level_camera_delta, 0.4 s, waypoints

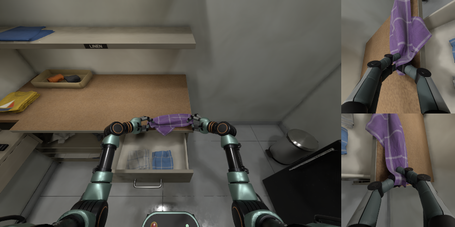R 117 616 481, -59 52 61, 0 -76 65, 0, tips 0 4 142, 12 4 146, -12 21 146. L -122 618 482, 60 52 61, 0 76 -65, 0, tips 0 3 145, 12 -2 148, -12 -1 146. Base. Head 0 48. Camera 1465, 0 74 67, 100 0 0

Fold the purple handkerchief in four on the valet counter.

R500512481508499502500t500518487i500479489m500499500 L500511480508501499500t500475484i500522487m500518490
